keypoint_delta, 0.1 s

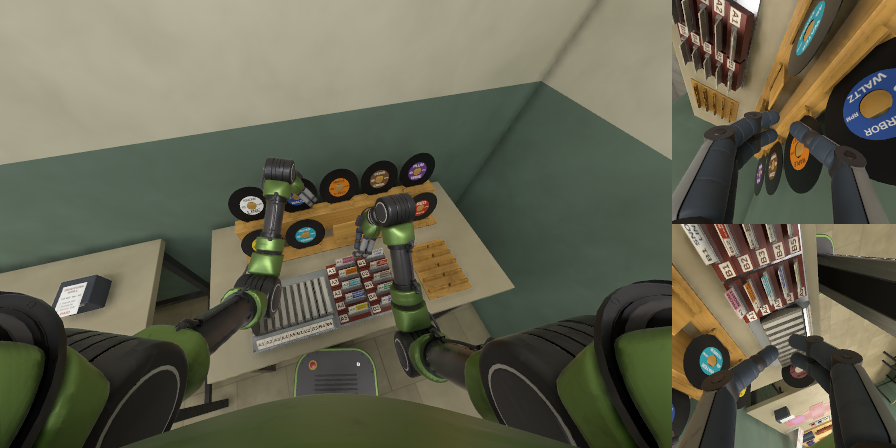R 72 651 337, -27 93 -26, 10 -24 -97, 12, tips 0 -15 145, 12 14 147, -12 14 147. L -100 666 559, 45 89 8, -58 22 79, 12, tips 0 15 145, 12 -13 146, -12 -14 146. Base. Camera 974, 0 83 56, 100 0 0

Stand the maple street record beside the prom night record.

R500500500500499496499501505t500501500i500500500m500500500 L526489574508500482501496468t500500500i500500500m500500500
